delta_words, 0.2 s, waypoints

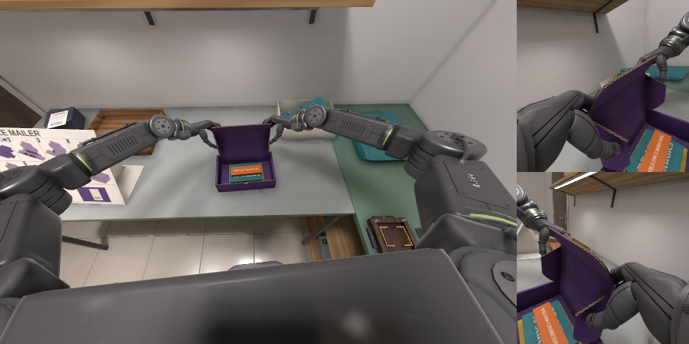R 34 480 469, -53 83 -18, -55 -18 82, 47, tips 13 10 105, 18 70 106, 3 70 105, -10 70 103, -23 72 92. L -149 481 450, 56 83 -7, -37 17 -91, 48, tips 13 -9 104, 17 -69 105, 3 -69 105, -10 -70 102, -23 -72 92. Base. Head -6 57. Camera 661, 0 84 54, 100 0 0

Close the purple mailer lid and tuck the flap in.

R right 0 tipaway 0 close 2t503502500i500500500m500500500r500500500l500500500 L right 0 tipaway 0 close 2t503497500i500500500m500500500r500500500l500500500 B500500500
